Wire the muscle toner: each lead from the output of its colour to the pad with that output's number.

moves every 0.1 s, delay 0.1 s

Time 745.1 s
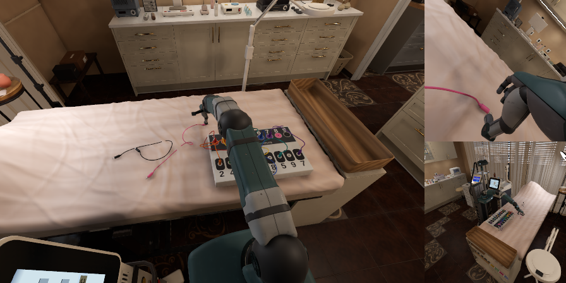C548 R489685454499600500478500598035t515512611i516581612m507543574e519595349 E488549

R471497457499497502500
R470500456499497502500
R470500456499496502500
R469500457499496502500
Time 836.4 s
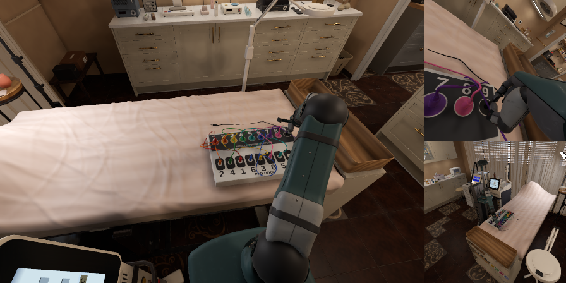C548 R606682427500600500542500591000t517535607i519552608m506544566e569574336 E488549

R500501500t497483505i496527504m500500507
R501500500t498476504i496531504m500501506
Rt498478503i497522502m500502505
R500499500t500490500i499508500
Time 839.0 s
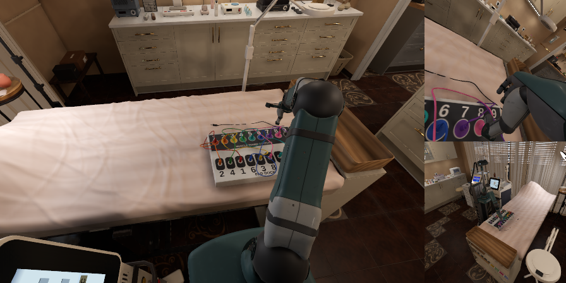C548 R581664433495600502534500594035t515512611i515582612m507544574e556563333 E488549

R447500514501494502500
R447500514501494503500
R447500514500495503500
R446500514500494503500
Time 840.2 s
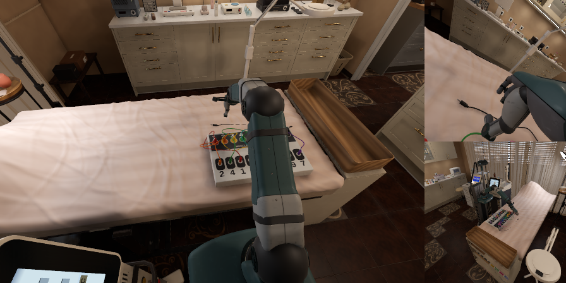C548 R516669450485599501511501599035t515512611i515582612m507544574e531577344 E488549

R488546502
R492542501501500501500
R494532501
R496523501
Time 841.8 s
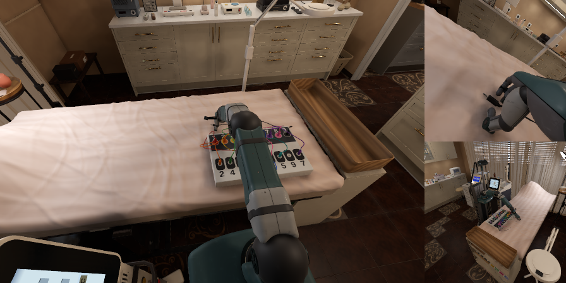C548 R507700455483599501509500600018t517524606i517571607m506544574e527600352 E488549

Rt500501499i500497499
Rt501511496i502489495m500500498
Rt500502500i500497499m501500500
Rt500502501i500497501
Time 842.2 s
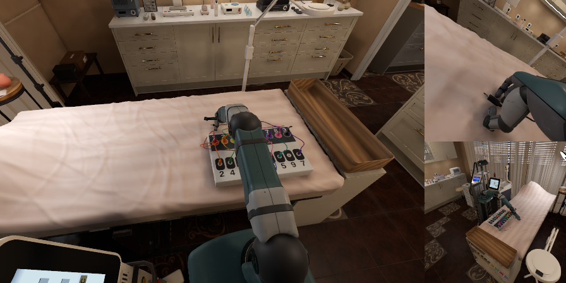C548 R507701455483598501509500600009t517529604i518563605m506543573e527601352 E488549

Rt500500502i500498503
hold
Rt501504500i501496500
Rt500504500i500495500
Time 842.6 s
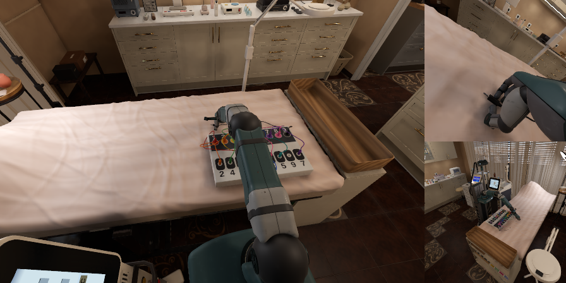C548 R507701455483598501509500600007t517530606i518561608m507543574e527601352 E488549

Rt500504500i500495500
Rt500503500i500495500
Rt500499500i500499500
R500501499t501502498i501497497m500500499
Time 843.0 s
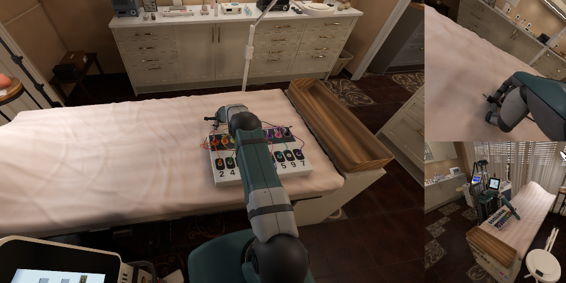C548 R507700455483598501509500600002t517533607i518557609m507543574e527601352 E488549

Rt501506497i501494496m500500497
Rt501508496i501493496
Rm500500497
Rt501508497i502492497m500500497
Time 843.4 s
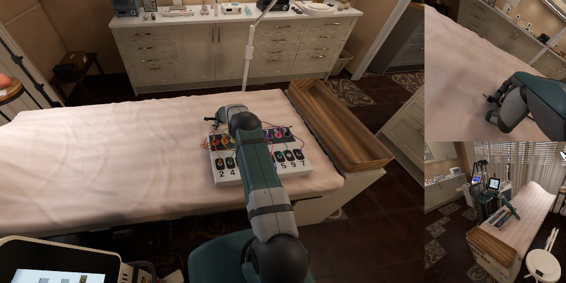C548 R507701455483598501509500600001t518534605i519556607m507543571e527601352 E488549

Rm500500497
Rm500500497
Rm500500497
hold
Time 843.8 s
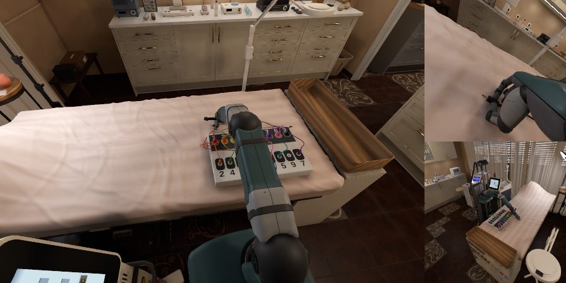C548 R507701455483598501509500600000t518534606i520555608m507544567e527601352 E488549

R500499500t501510495i500490494m500500497
R500492500t502517490i502484489m500501498
R501483499500499499500t503522486i504480485
R506474496500497497500m500501499
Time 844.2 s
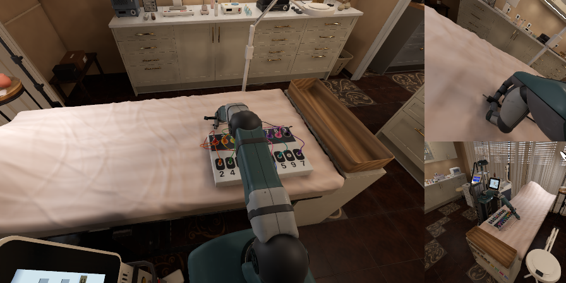C548 R508697455483599501509500600000t518535606i519555608m507544564e527598351 E488549

R510468493500495495500t503522486i505479485m500501499
R514461490500492493500
R517457487499490491500i505478484
R519455486500489490500
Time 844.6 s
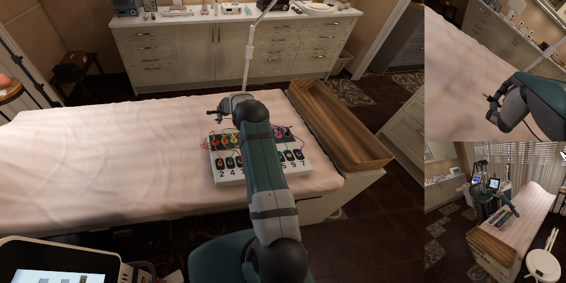C548 R513684451492600501500499600000t518535606i519555608m507545563e529587348 E488549

R519456486500489490500
R520456485500489489500
R521457484501488489500
R524460482502488489500
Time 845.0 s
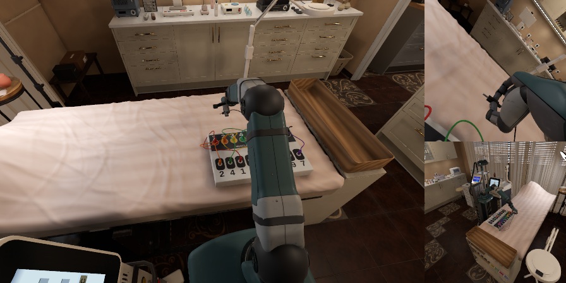C548 R522664445507600502483500598000t518535606i519555608m507545563e532571340 E488549

R528464480502489489500
R532472477503490488500
R536480474503491488500
R539489471503492489500
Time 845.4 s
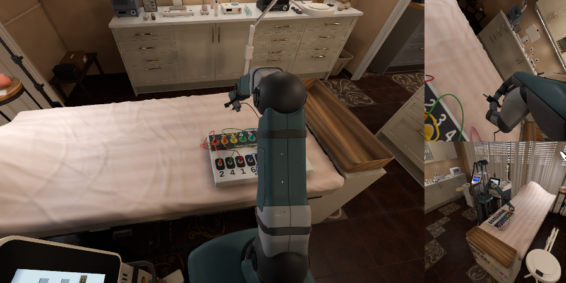C548 R535650436523597509467499594000t518535606i519555608m507545563e536557330 E488549

R541497470504494489500
R541504470504496490500
R541508470503497490500
R542509470503498490500
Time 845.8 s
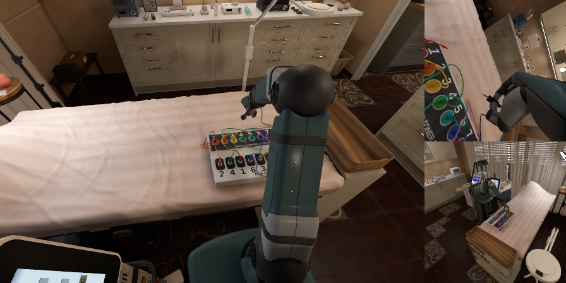C548 R552649423537591517459499591000t518535606i519555608m507545563e541548320 E488549

R542509470504499490500
R541510470504500491500
R542511470504501491500
R542512471504502490500
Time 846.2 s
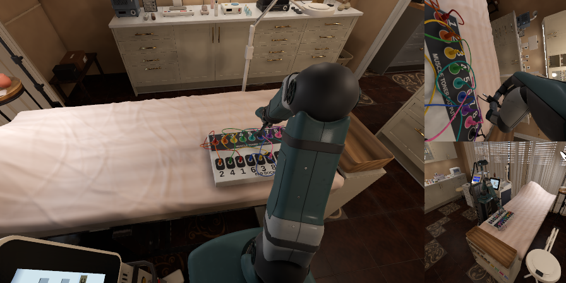C548 R572654409551583524458500591000t518535606i519555608m507545563e548544313 E488549

R542513472504502490500
R542515472504503490500
R542517473504503490500
R540520475503504490500
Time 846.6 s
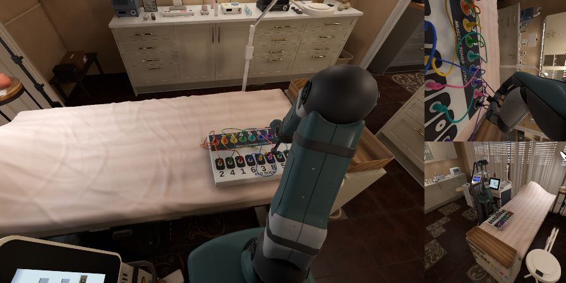C548 R587659399562574527461500592000t518535606i519555608m507545563e552544312 E488549

R537522477503504491500
R528524482502503493500
R519525488501502495500
R510522494
